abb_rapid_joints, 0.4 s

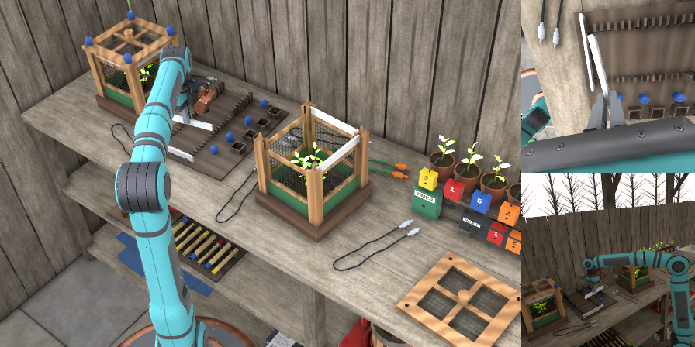R joints -39 1 95 0 84 114, 535 381 997, 0 0 -100, 97 25 0, 7. Base. Camera -481 -971 2298, 51 52 -69, 66 -75 -9
MoveAbsJ [-38.6,1.0,94.8,0.3,84.1,114.0], vmax, fine, tool0;
g_MoveTo 6.7;
Set_base [0.0,0.0,0.0];

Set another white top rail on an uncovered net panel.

MoveAbsJ [-28.9,-1.3,91.6,0.0,89.9,87.4], vmax, fine, tool0;
g_MoveTo 0.0;
Set_base [0.0,-0.1,0.0];
